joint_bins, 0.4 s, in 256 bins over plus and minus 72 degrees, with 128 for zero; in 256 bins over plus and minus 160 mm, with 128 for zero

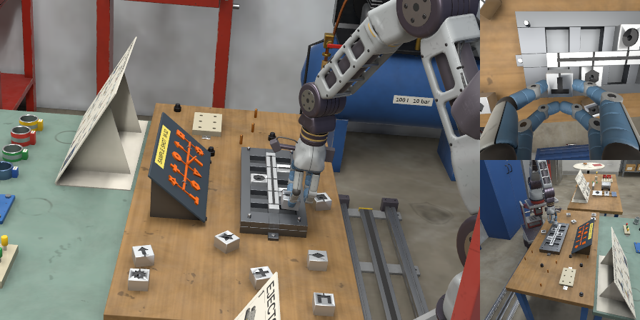R joints 4 31 113 3 31 32, 817 -26 69, 9 2 -100, 78 -62 6, 34, tips 19 -25 146, 18 25 146, -18 6 141, -18 -6 141. Torso joints 396. Base. Camera -302 1106 967, 68 -57 -46, -61 -79 8

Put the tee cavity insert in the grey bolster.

127 130 127 128 127 129 38 128 128 128 128 128 128 128 128 128 128 128 128 128 128 128 128
